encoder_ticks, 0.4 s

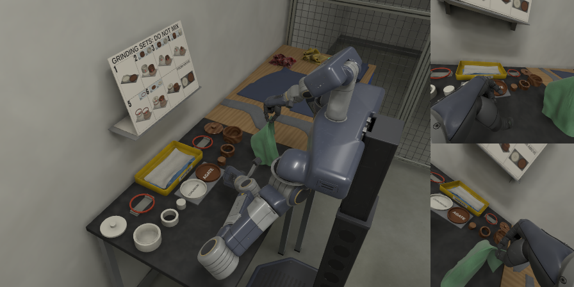R joints 78 54 -45 144 63 -111 32, 337 -264 265, 12 1 -99, 99 0 12, 0, tips 15 34 124, 17 49 124, 7 45 62, -10 43 56, -22 42 51. L joints 64 62 -129 132 -10 -41 124, 347 -7 148, 5 -77 -64, -100 0 -9, 40, tips 15 -9 124, 14 -84 126, 6 -44 75, -10 -40 66, -21 -39 60. Torso joints 604. Base. Camera -92 982 1170, 38 -68 -63, -87 -49 1
2930,2657,1535,3690,2762,784,2416,0,15,34,124,17,49,124,7,45,62,-10,43,56,-22,42,51,2773,2755,585,3548,1934,1580,3461,40,15,-9,124,14,-84,126,6,-44,75,-10,-40,66,-21,-39,60,604,0,0,2048

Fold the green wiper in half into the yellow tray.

2930,2657,1535,3689,2762,784,2416,0,16,44,121,18,42,122,7,44,63,-10,43,56,-21,41,52,2773,2755,585,3548,1934,1580,3461,39,15,-9,124,15,-84,126,6,-43,74,-10,-40,66,-21,-39,60,604,0,0,2048
